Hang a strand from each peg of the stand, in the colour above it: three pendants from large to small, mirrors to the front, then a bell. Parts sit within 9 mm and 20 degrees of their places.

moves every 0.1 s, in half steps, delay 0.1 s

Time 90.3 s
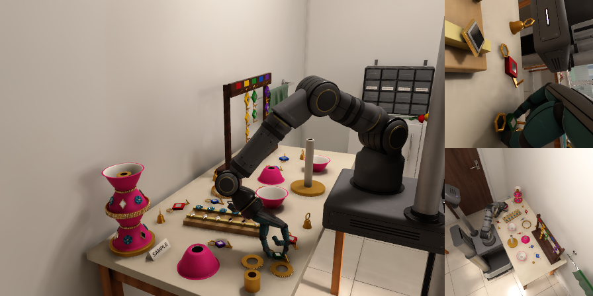C518 R533630435507588453599498510012t512521604i513556606m505537562e561535463

Rt501504500i501494500
Rt501504500i501494500
Rt501502500i500496499
Rt502506498i501493497m500500499
Rt502511497i502489496m500500497
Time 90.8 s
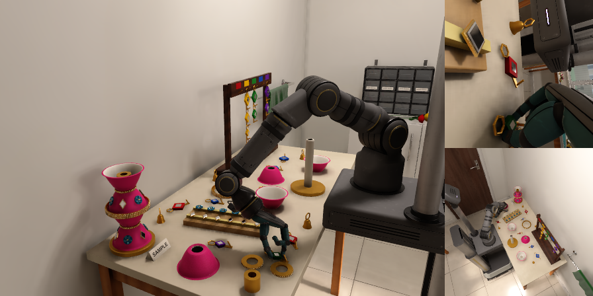C518 R533630435507588453599498510009t512522605i513552606m505537562e561535463

R501498502t502512497
R501486502497504502500m500500497
R500470507494508505500i501490497m500500497
R495454526493512510500t501508498i500493498
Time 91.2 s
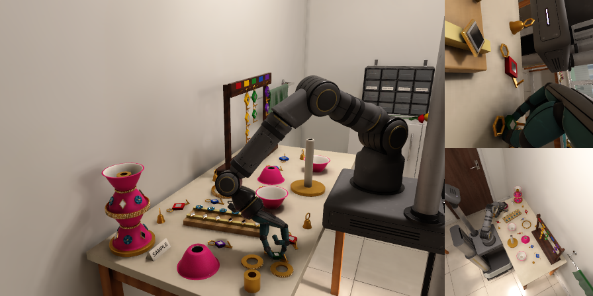C518 R533629435506588452600499509008t512523604i514551605m505537559e562533464

R490444553492512513500t501505499i500495499m500500497
R483442590496512518500
R478444621498512521500
R477452642502510523500i501494498
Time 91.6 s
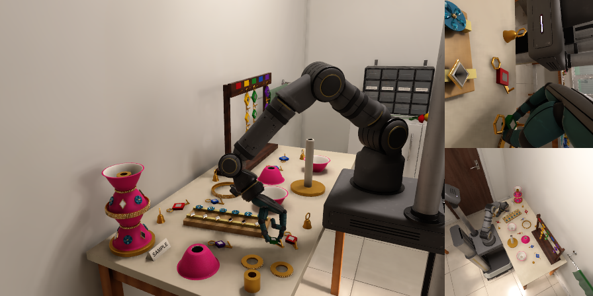C518 R531620443496586449600506503009t512523604i513552606m505537556e565525469

R475460651505508524500
R479468653508504524500t501506499i501493498
R483474655511502524500t501507498i501492497
R489480656515500526500t501509498m500501499
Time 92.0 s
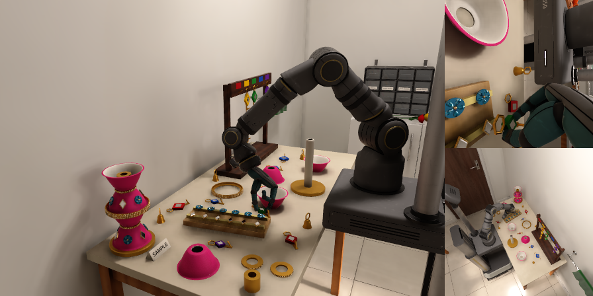C518 R527613469481585451598521497009t512523604i513551606m505537555e570518478

R492484656516498528500t501510497i502491497m500501498
R497488657517496530500t501511497i502490497
R503490658519494528500t501512497m500500498
R507492657520494530500
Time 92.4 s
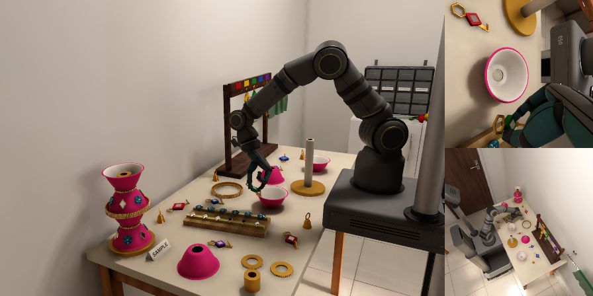C518 R525610496467585459593537501009t513523604i514551605m505538554e574514485

R512492656522492529500t501511497i501489496
R517492657523492530500
R521490654524490532500
R526488655526488535500
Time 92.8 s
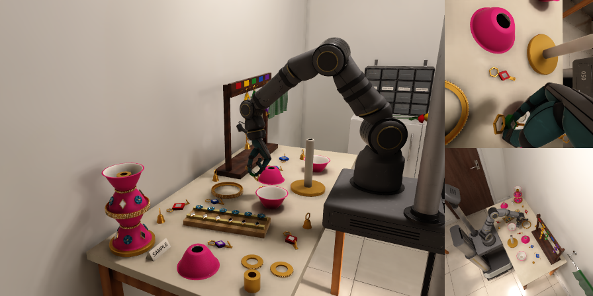C518 R526608528451581468583554512008t512523604i513551605m505538553e578513494

R529484653528488534500
R534480652531488534500
R533476650532490536500
R534470649534490539500
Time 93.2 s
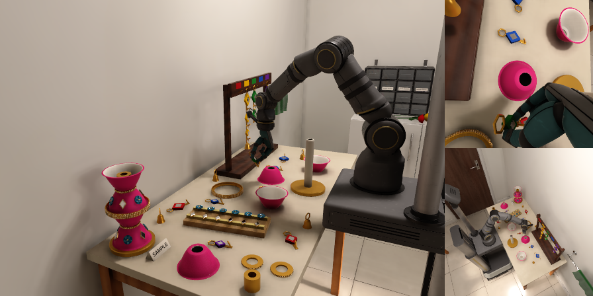C518 R531605555437574477569567528008t512523604i513551605m505538553e582512502

R536466648537490540500
R535460646541494542500
R532458643544498542500
R528454641547504542500
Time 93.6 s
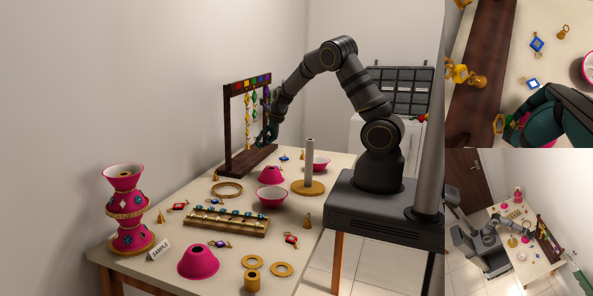C518 R537598582422561489550573547008t512523604i513551605m505538553e589512511

R523454635547510540500
R513462615542516533500
R504472589535520526500
R497486552522516516500
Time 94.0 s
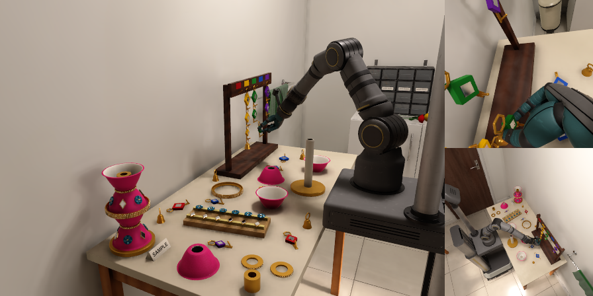C518 R541591605410543508538567564008t512523604i513551605m505538553e595514519

hold
Rt500509498i502491497
R497498500t499505499i501494499
Ri501495499m500500501
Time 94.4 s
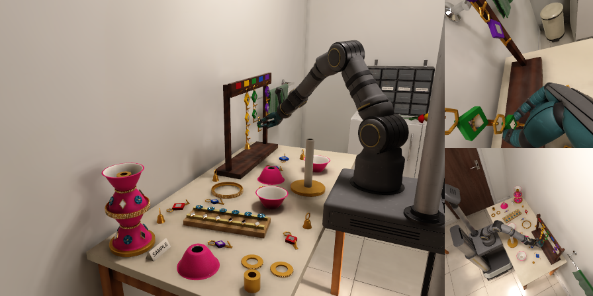C518 R541589610409538516538564566009t512523604i513551605m505538553e596515521

R497500500t500505499m500500502
R492506503500502503500m500499503
R488512507498502504500t501505499
R481518512
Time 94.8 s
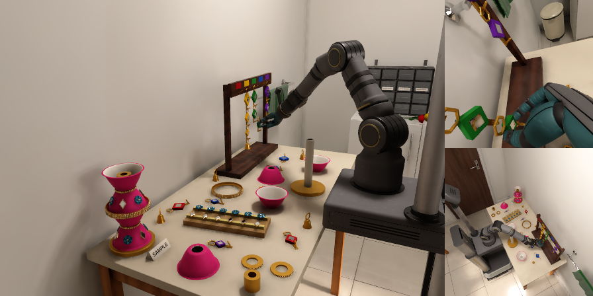C518 R540590610408537516538565566009t511523604i513552606m505537555e596515522

R477520512
R477518510
R485516506
hold
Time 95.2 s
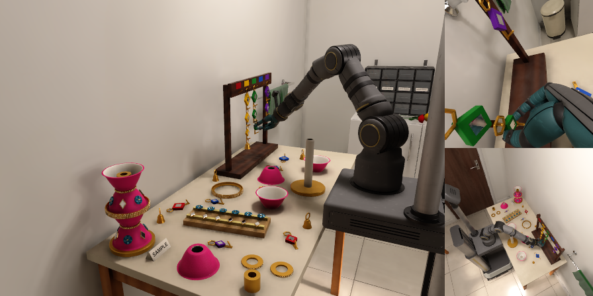C518 R536593612408536516537566566009t511523604i513552606m505537556e594518524

R497504502
hold
hold
hold
R500500500t501504499i500496499
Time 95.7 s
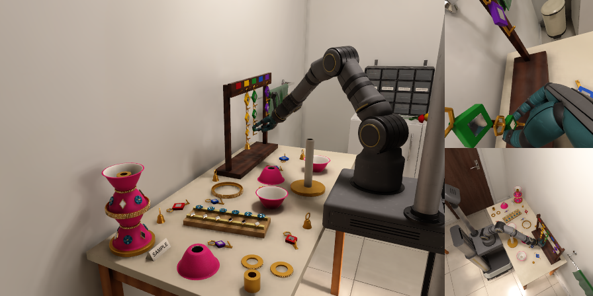C518 R536594612408536516537566566009t511523604i513552606m505537556e594519525

R500502500t500501500i500499500
Rt500499500i500501500
R502500499t500499500i500501500
R512498493501500494500t500498500i500502500
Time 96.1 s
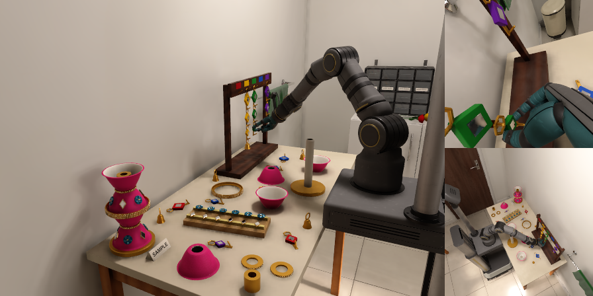C518 R536594612408536516537566566010t511522604i513553606m505537556e594519525

R525496484503500488500t500498500i500503500
R533498460510502473500t500495500i500507500m500500501
R531500434517502462500t501499500i500503500m500499503
R512506403524502459500t501496500i499506500
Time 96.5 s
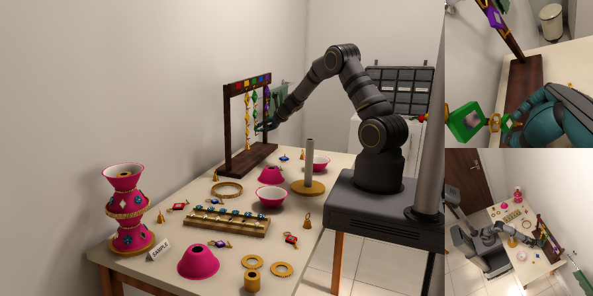C518 R539594610411542517542562567014t511520604i513556606m505537556e594516522

R491512382528500461500t501498500m500500505
R467520370533496468500t501499500m500501503
R449524366537490472500i500501499m500501503
R432528369537484480500
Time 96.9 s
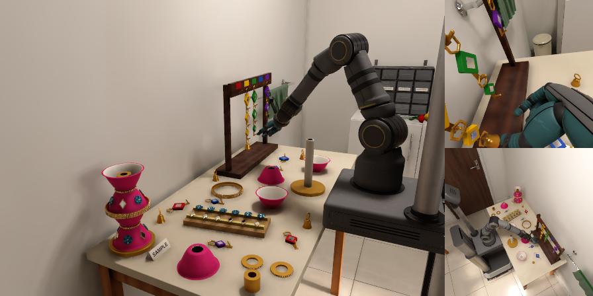C518 R539597588424559527554535576019t512517604i512562606m505536561e594508507

R417532372536480485500
R407540382534478492500
R398548394530474497500e428540514
R387560420527472502500
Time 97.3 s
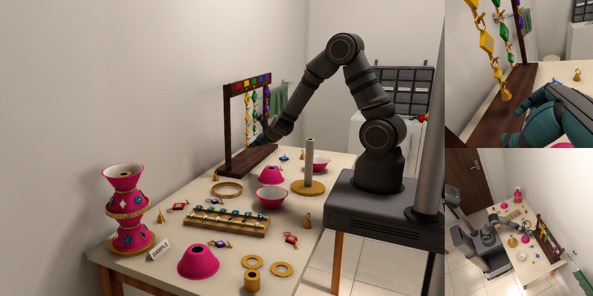C518 R524603566426559531547513587019t513517604i513562605m505537562e585512506

R384570445522472506500
R400574477518474507500
R424566499513478508500
R457542510
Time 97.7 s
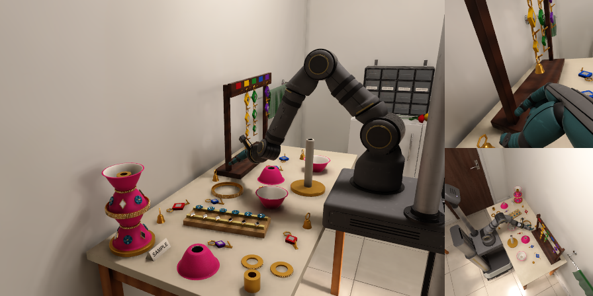C518 R506613557420554527533502594019t513517604i513562605m505537562e573522510

R482520509
hold
hold
hold
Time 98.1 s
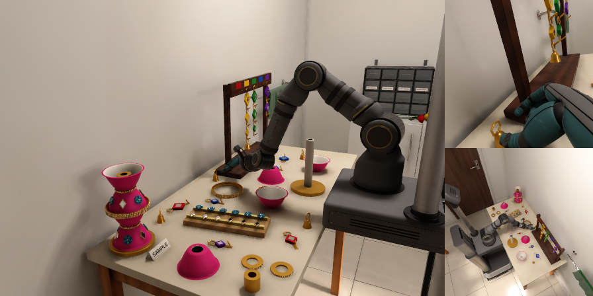C518 R501619558417551524528500596019t513517604i513562605m505537562e569528513

hold
hold
hold
R501498504
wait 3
